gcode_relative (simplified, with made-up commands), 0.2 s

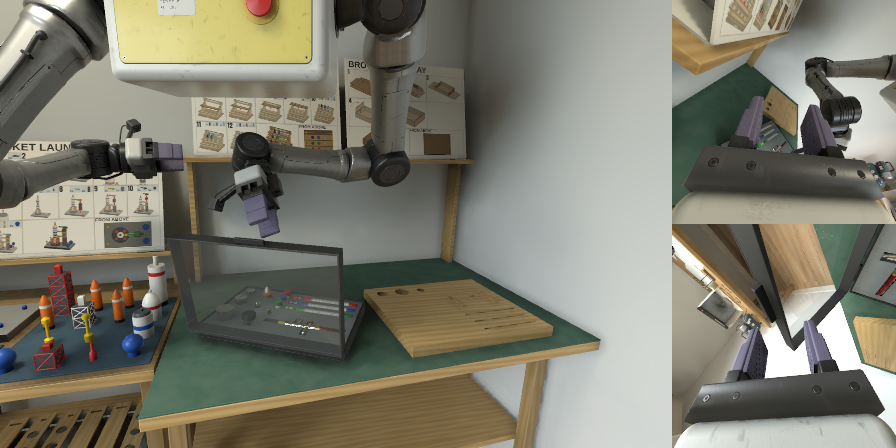R 54 -19 281, -63 -33 -71, 77 -14 -62, 46. L 255 250 391, 47 -88 0, -76 -41 50, 47. Base. Camera -562 -199 422, 97 7 -22, 7 -100 2

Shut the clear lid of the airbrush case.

T1 G91 G1 X-6.2 Y1.6 Z-7.6
